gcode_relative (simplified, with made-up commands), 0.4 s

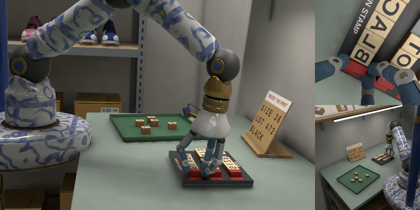R 499 -274 36, -10 5 -99, 99 -3 -10, 19, tips 0 -36 146, 7 4 146, -7 4 146. Base. Camera 259 -1115 372, 14 97 -21, 99 -14 5

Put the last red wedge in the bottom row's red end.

G91 G1 X-1.9 Y0.3 Z-0.1 A-0.2 B-6.4 C0.1 S4.3
